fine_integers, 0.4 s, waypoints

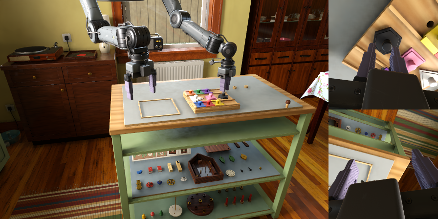R 597 -277 207, 0 0 -100, 0 -100 0, 94. L 597 256 87, 0 0 -100, 6 -100 0, 27. Base. Camera 1280 -710 542, -70 56 -45, 63 78 -1
59662,-27700,20650,-31414,1,0,9400,59725,25638,8684,31372,993,-15,2668,0,0,0

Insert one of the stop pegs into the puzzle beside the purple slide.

59627,-27670,20627,-31415,0,-1,9400,50083,38110,9487,30886,5514,-7,3368,3,-11,3
